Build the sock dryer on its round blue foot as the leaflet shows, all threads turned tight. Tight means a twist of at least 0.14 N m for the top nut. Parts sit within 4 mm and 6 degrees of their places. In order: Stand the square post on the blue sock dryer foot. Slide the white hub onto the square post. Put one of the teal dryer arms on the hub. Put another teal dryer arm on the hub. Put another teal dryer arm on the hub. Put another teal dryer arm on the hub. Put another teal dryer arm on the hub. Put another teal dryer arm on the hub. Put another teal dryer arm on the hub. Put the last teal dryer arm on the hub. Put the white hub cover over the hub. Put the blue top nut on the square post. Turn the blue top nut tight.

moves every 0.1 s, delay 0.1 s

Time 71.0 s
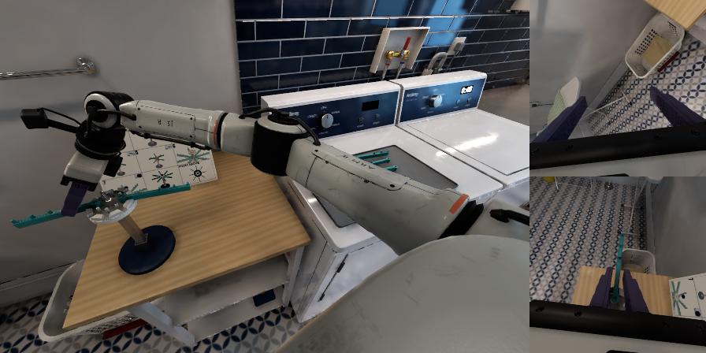C542 R389585321437575478467501594022e504542320 L341569230448571547575565486128e398578154

hold
R500490500
R501479501
R505471502500502500500
R512468505500506500500
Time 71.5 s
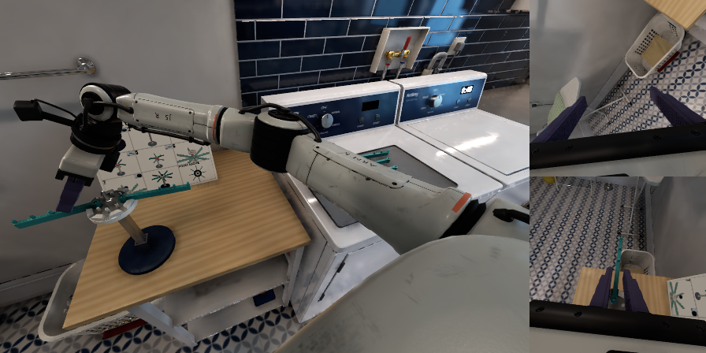C542 R389579321437575478467501595022e505538321 L341569230448571547575565486128e398578154

R526473511501512499500
R540482517500517499500
R552489521499521499500
R559494523499525499500
R562496524500526499500
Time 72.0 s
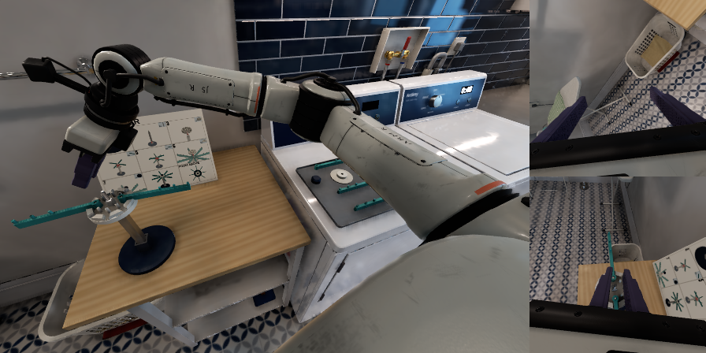C542 R406568328434575495493500600022e524531331 L341569230448571547575565486128e398578154

R563497524499526498500
R564498525499527498500
R564498525499527498500
R565498525499527498500
R565500525499527498500
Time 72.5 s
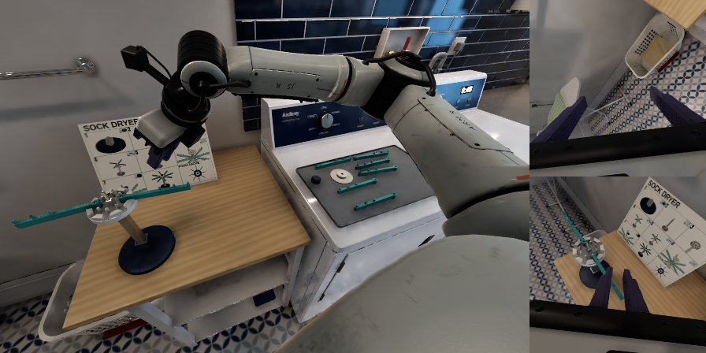C542 R441565342441576527543501590022e554525336 L341569230448571547575565486128e398578154

R566501524499527498500e538496494
R566501524498527498500e536496492
R567501524498527498500e534497490
R567503523498527498500
R567504522499527498500
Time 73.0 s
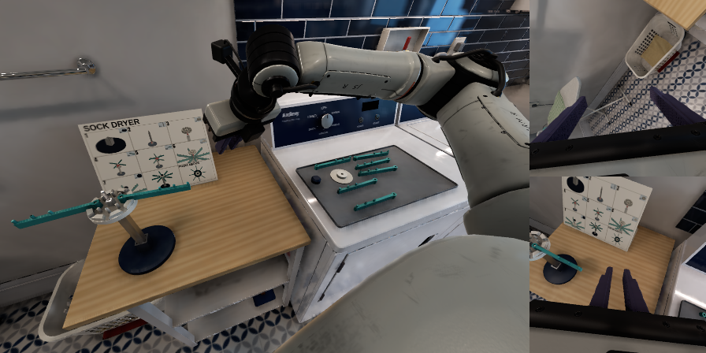C542 R478565355462578551581502558022e576524332 L341569230448571547575565486128e398578154

R567504522499528498500
R568506522498528498500
R568507521498527498500e526505486
R567509520499527498500e526504485
R567510520499527499500
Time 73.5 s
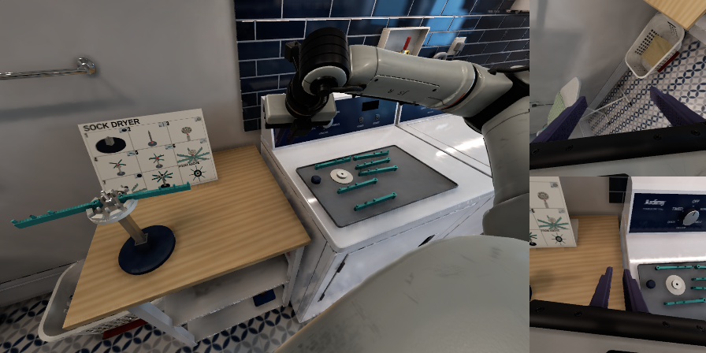C542 R518568367496580560600501505022e596528323 L341569230448571547575565486128e398578154

R567512519498527499500
R566513519498527499500
R565515518499526500500
R564517517499526500500
R563519516499526500500
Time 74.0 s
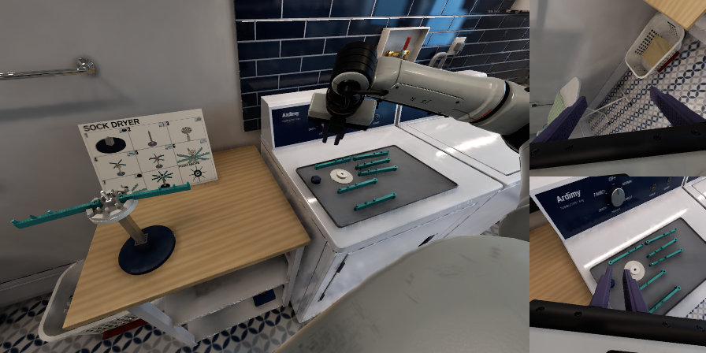C542 R555576377525581552590501456022e607533314 L341569230448571547575565486128e398578154

R562521516499526499500
R561523515500525499500
R560525515500524500500
R558527515500524501500
R556529514500524501500
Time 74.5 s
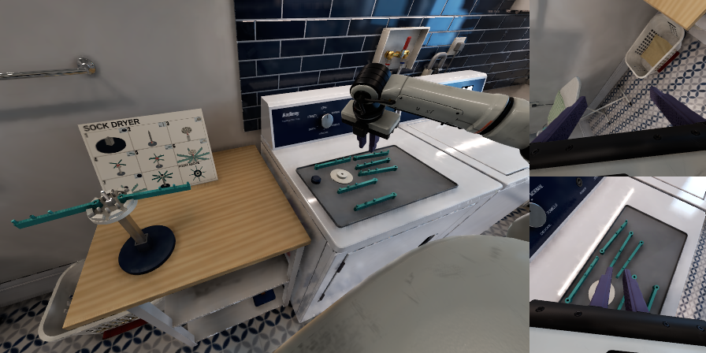C542 R586587385545582535562500422022e611536311 L341569230448571547575565486128e398578154

R553530513500522500500
R548530512500520500500e492500509 Le500501500
R535524510500515500500
R522515507501509500500
R510508503501504500500
